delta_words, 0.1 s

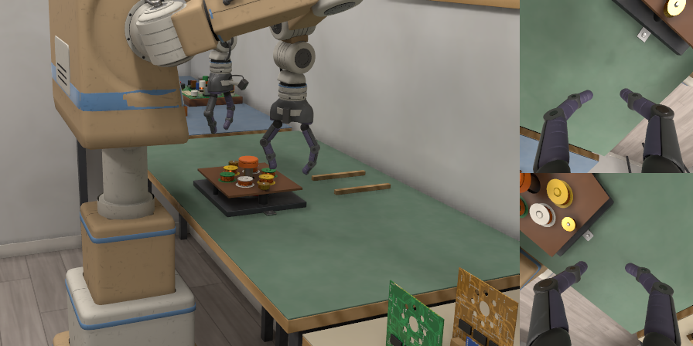R 76 412 1398, 0 100 4, 94 1 -35, 57, tips 0 -37 146, 0 37 147. L -96 428 1807, 0 100 -1, -53 0 -85, 41, tips 0 29 146, 0 -28 146. Base. Camera 543, 1 30 96, 100 -3 0

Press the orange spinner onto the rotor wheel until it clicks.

R right 22 down 4 near 41 tipnear 2 cw 1 open 1t500499500i500500500 L right 0 tipaway 0 open 1t500500500i500500500 B500500500
